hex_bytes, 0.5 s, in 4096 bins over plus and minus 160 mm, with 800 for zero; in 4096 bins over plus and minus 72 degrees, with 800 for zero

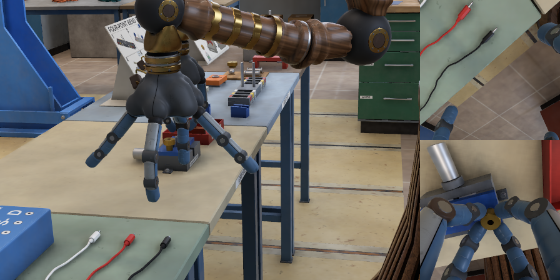R -91 469 1698, 0 100 0, 97 0 26, 22, tips 0 -21 179, 22 0 178, 0 21 178, -20 0 179. L -85 403 1152, 0 100 0, 24 0 97, 162, tips 0 91 179, 144 0 160, 0 -91 179, -146 0 158. Base. Camera 1352, -1 29 96, 100 4 0

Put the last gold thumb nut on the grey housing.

8057FC81A8008018C5F648008008008008008008008008008008008008008008008008008002BB800800800800800800800800800800800800800800800
